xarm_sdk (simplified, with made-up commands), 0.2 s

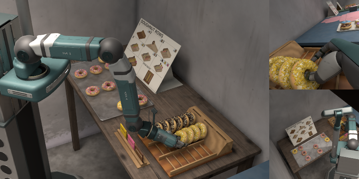R 699 102 833, 57 61 -55, 75 -66 5, 20, tips 15 23 124, 15 70 125, 6 44 67. Base. Camera 836 -1047 1903, -25 78 -57, 95 31 1
arm.set_servo_cartesian([698.9, 102.3, 832.5, 174.6, -56.6, 53.4])
arm.set_gripper_position(176)
arm.move_thumb(14.5, 22.6, 124.1)
arm.move_index(15.5, 70.5, 125.3)
arm.move_middle(6.4, 44.3, 66.6)
base.move(0.0, 0.0, 0.0)

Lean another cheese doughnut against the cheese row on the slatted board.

arm.set_servo_cartesian([693.1, 96.2, 838.9, 174.6, -56.5, 52.9])
arm.set_gripper_position(180)
arm.move_thumb(14.7, 22.4, 124.2)
arm.move_index(15.5, 70.7, 125.3)
arm.move_middle(6.4, 43.4, 71.5)
